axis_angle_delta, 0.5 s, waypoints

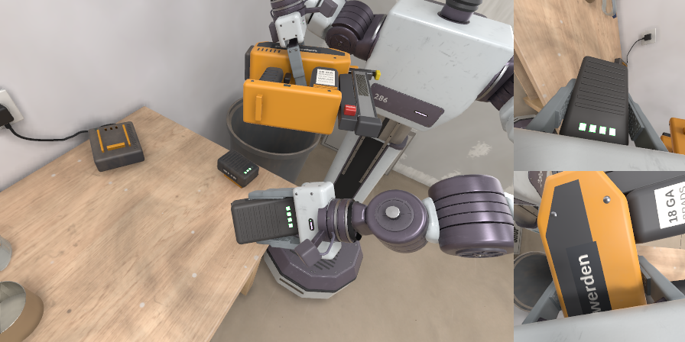R 286 -237 1214, -5 45 -89, 94 31 10, 86. L 608 -154 1109, 10 -81 -57, -45 -55 70, 71. Camera 859 -71 1526, -62 -25 -75, -50 85 13

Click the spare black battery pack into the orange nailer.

right position: 0.0 0.1 0.7; rotation: 0.48 -0.88 0.00 2.6; gripper: 7.6
left position: -2.1 -2.4 8.0; rotation: -0.57 0.75 -0.34 21.6; gripper: 6.2
